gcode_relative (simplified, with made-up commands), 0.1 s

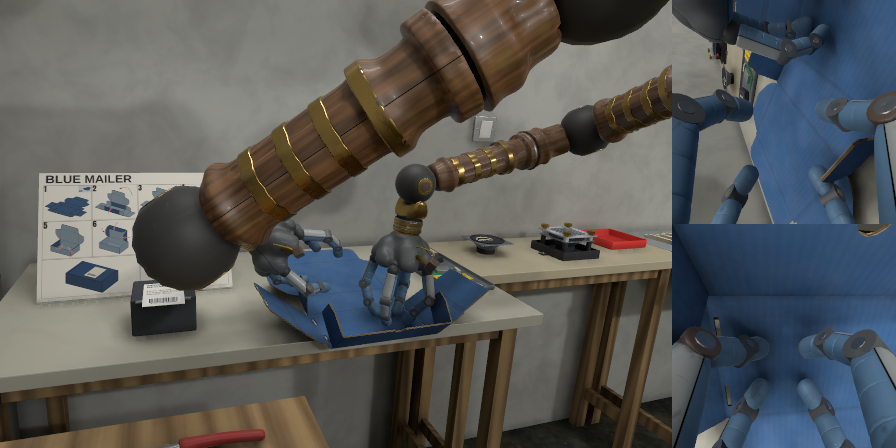R 584 34 23, 1 11 -99, 80 60 8, 50, tips 0 -35 178, 34 0 179, 0 35 179, -35 -1 178. L 720 143 101, 9 -88 -47, -81 21 -54, 91, tips 0 56 179, 55 0 179, 0 -55 179, -54 0 179. Base. Camera -192 643 457, 84 -49 -24, -50 -87 5

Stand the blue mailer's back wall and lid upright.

T1 G91 G1 X0.0 Y0.0 Z0.0 A0.0 B0.0 C0.0 S60.1
T2 G91 G1 X-2.5 Y0.1 Z0.1 A0.0 B0.0 C0.0 S91.3
